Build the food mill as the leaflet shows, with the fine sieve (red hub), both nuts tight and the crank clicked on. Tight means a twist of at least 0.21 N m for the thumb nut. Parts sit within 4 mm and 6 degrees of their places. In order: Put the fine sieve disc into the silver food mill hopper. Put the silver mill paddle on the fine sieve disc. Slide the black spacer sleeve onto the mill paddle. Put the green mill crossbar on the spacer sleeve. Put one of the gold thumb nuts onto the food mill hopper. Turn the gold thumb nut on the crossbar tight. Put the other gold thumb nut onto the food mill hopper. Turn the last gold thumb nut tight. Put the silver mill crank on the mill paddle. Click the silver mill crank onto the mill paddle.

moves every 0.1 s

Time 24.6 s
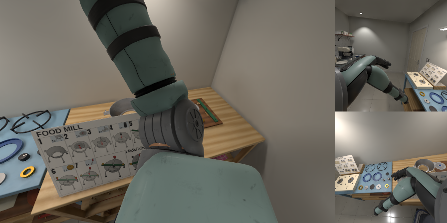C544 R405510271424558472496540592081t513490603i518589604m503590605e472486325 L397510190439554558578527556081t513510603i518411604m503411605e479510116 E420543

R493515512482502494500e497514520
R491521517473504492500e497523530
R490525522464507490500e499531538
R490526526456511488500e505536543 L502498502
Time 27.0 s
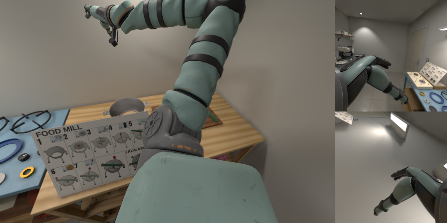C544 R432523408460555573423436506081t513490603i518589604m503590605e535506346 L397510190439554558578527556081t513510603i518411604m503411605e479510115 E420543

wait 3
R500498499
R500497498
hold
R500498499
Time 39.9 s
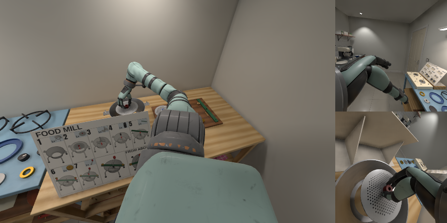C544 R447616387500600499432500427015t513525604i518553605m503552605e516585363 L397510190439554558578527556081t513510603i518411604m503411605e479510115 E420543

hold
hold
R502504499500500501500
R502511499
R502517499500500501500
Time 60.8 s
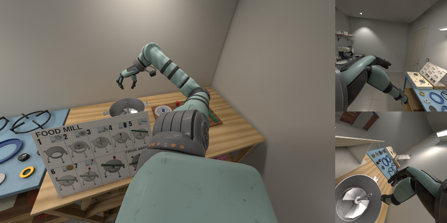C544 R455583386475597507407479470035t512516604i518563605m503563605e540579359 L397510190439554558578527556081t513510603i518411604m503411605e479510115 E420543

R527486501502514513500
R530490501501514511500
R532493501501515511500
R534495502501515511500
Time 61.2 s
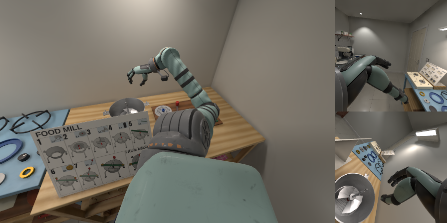C544 R468578388460590517408462490035t512516604i518563605m503563605e550590347 L397510190439554558578527556081t513510603i518411604m503411605e479510115 E420543

R536497502501515510500e514526467
R538499502501516510500e511526466
R539500502501516510500e510524464
R540502502500515510500e507522464
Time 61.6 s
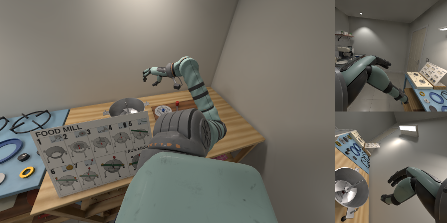C544 R484577389452583529416447510035t512516604i518563605m503563605e555601332 L397510190439554558578527556081t513510603i518411604m503411605e479510115 E420543

R541503503499515510500e505519465
R542504503497516509500e504516467
R543504504496516509500e503512470
R544504504495516509500e503509472
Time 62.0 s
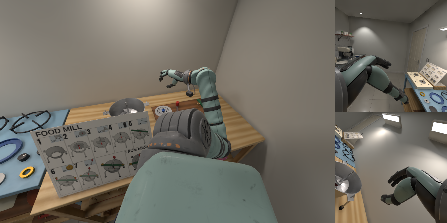C544 R503579391448576539430436531035t512516604i518563605m503563605e557608318 L397510190439554558578527556081t513510603i518411604m503411605e479510115 E420543

R544505504494516508500e504506475
R545505504493515507500e506503477
R545505504492515507500
R544506504492516506500
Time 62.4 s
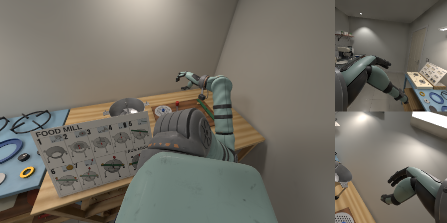C544 R523581393448574543448433553035t512516604i518563605m503563605e560610308 L397510190439554558578527556081t513510603i518411604m503411605e479510115 E420543

R543507504491516505500
R541508505490515505500e507496488
R537512504490515506500
R532516504490515506500
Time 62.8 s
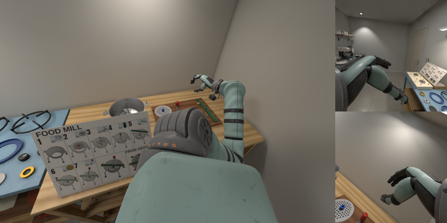C544 R542586395452576544468438572035t512516604i518563605m503563605e563608301 L397510190439554558578527556081t513510603i518411604m503411605e479510115 E420543

R527519503490514506500
R524521503490514507500
R521525502489514508500
R518526502489514508500e493507493
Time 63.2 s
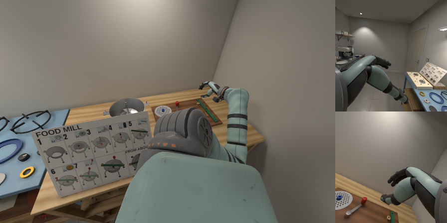C544 R553596396452577541491449586035t512516604i518563605m503563605e562609297 L397510190439554558578527556081t513510603i518411604m503411605e479510115 E420543

R516528502489513508500e492508495
R515530502489513508500e493506495
R513531502489513508500e493506496
R511532502489513508500e492506497
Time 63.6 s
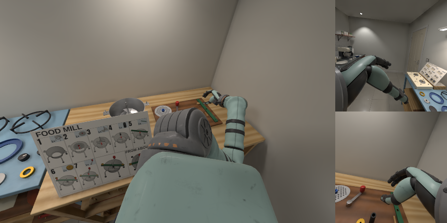C544 R560609397450578538515465592035t512516604i518563605m503563605e559612295 L397510190439554558578527556081t513510603i518411604m503411605e479510115 E420543

R510534502489512508500e492506499
R509534501488512508500e493505500
R507535501488512508500e493505501
R506535501488512507500e493505502
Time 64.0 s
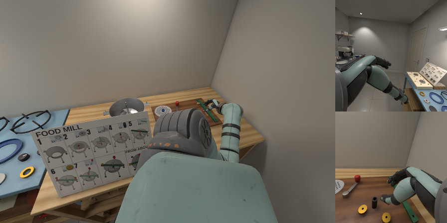C544 R565625397446577534535484592035t512516604i518563605m503563605e556614295 L397510190439554558578527556081t513510603i518411604m503411605e479510115 E420543

R505532501489510507500e493505504
R504527501491508506500
R501515501495505503500
R500504500498502500500
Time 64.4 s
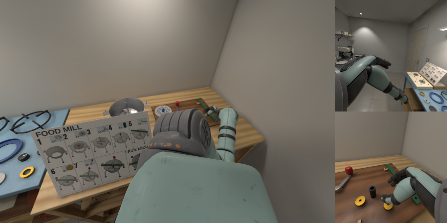C544 R566637397443576531547500588035t512516604i518563605m503563605e554616296 L397510190439554558578527556081t513510603i518411604m503411605e479510115 E420543

hold
hold
hold
hold
R498498501
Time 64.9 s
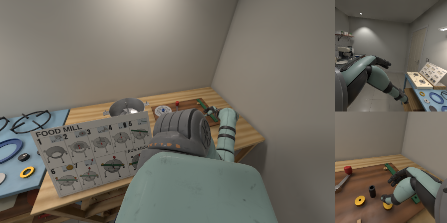C544 R567637397444577530547500588035t512516604i518563605m503563605e554616296 L397510190439554558578527556081t513510603i518411604m503411605e479510115 E420543

R498498502
hold
hold
hold
R488504506
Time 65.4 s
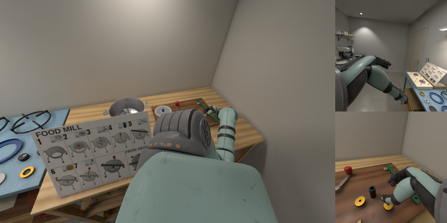C544 R566637398444577530547500588035t512516604i518563605m503563605e554616296 L397510190439554558578527556081t513510603i518411604m503411605e479510115 E420543

R478510511
R477512511
R480512509
R485511507
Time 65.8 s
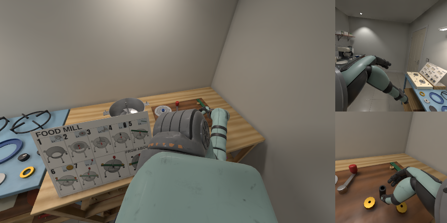C544 R557642402443577530547500588035t512516604i518563605m503563605e549619299 L397510190439554558578527556081t513510603i518411604m503411605e479510115 E420543

R491508505
R495504502
hold
hold
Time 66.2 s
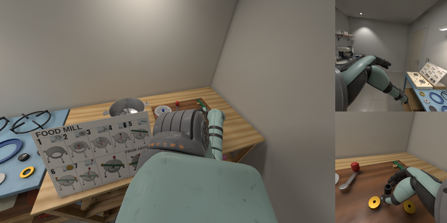C544 R555645403443577530547500588035t512516604i518563605m503563605e547620300 L397510190439554558578527556081t513510603i518411604m503411605e479510115 E420543

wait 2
Rt501503500i500497500m500497500
Rt501505500i500495500m500495500
Ri500495500
Rt500504500i500494500m500495500
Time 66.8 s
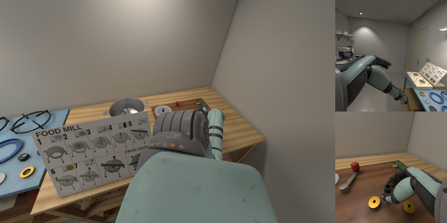C544 R555645403444577530547500588026t513520604i518558605m503559605e547620300 L397510190439554558578527556081t513510603i518411604m503411605e479510115 E420543

Rt500503500i500494500m500495500
Rt500503500i500494500m500495500
Rt500503500i500494500m500495500
Rt500503500i500494500m500495500
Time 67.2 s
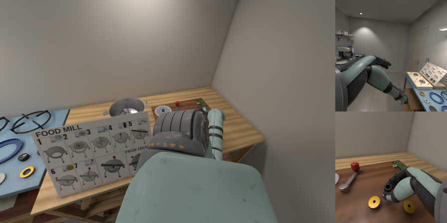C544 R555645403444577530547500588016t513523604i518551606m503553605e547620300 L397510190439554558578527556081t513510603i518411604m503411605e479510115 E420543

Rt500503500i500494500m500495500
Rt500499500i500499499m500495500
Rm500495500
Rt500505499i499495498m500500499
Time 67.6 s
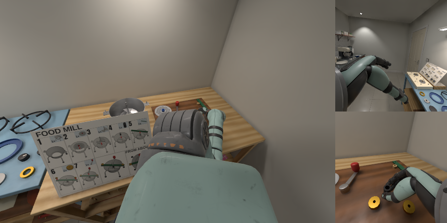C544 R555645403444577530547500588015t513521605i518550605m503548606e547620300 L397510190439554558578527556081t513510603i518411604m503411605e479510115 E420543

Rt500509498i499493499
Rt500508498i500494499
R499498500t500507499i500495499m501499500
R499492500t501506499
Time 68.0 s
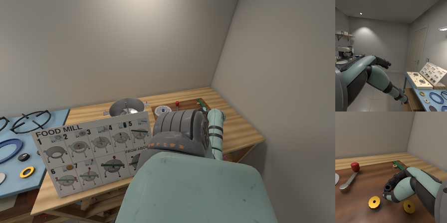C544 R555644403444577530547500588014t512523604i518549606m503550605e547620300 L397510190439554558578527556081t513510603i518411604m503411605e479510115 E420543

R499484500e502499501
R495475500500498499500e505497502
R490469500500495497500e509495502
R482466499500490495500i499494498
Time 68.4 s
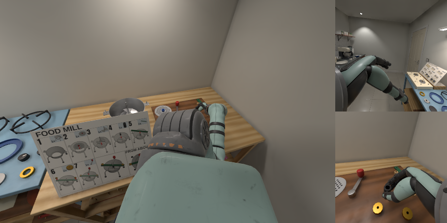C544 R552634403445579528543498590014t512523605i518549606m504550606e549618300 L397510190439554558578527556081t513510603i518411604m503411605e479510115 E420543

R474466497500486493500t501507499i499493498
R470467497500483492500t502508498m500498499
R469469497500482492500
R469471497500482493500e514487514
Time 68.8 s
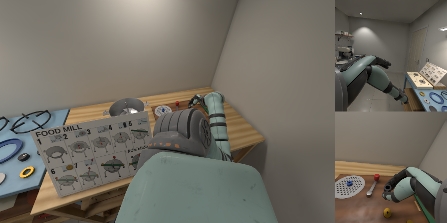C544 R540620401450585515519494598013t513523604i518549606m504549605e556613303 L397510190439554558578527556081t513510603i518411604m503411605e479510115 E420543

R469472497500482494500e513487516
R467474497499482495500e513485519
R466475497498482495500e513483521
R465477497498482496500
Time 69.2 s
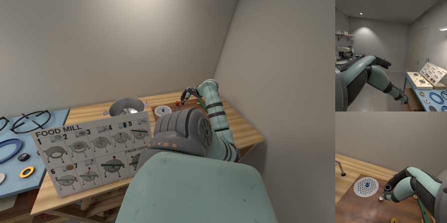C544 R526610399455589501492495600013t513523604i518549606m504549605e562607311 L397510190439554558578527556081t513510603i518411604m503411605e479510115 E420543

R465479496499481497500
R464480496498481498500
R462481496498482498500e502482528
R461483496498482498500e498484529
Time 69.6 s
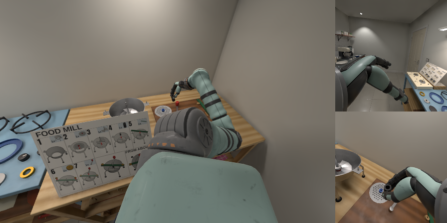C544 R511602397461591487465499594013t513523604i518549606m504549605e564599322 L397510190439554558578527556081t513510603i518411604m503411605e479510115 E420543

R461485496497481499500e495484530
R461486496496481500500e492485530
R461487496497482500500e489486530
R460490495497482501500e486488528
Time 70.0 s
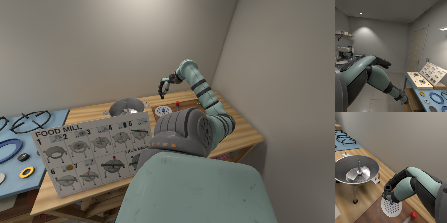C544 R494597394468591472440504580013t513523604i518549606m504549605e561592335 L397510190439554558578527556081t513510603i518411604m503411605e479510115 E420543

R460491495496482502500e482490528
R460492495496482502500e479491527
R460494495496483503500e475493526
R460495495495483504500
